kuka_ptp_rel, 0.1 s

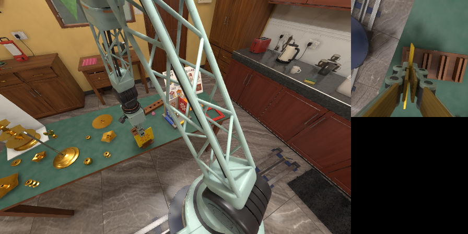R joints -21 34 131 0 14 96, 555 201 913, 0 0 -100, 97 25 0, 3. Torso joints 157. Camera 52 177 1585, 60 -28 -75, -42 -91 0

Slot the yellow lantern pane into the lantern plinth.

PTP_REL {A1 0.08, A2 -1.39, A3 -0.25, A4 -0.01, A5 1.64, A6 -0.07}
GRIP(0.0)
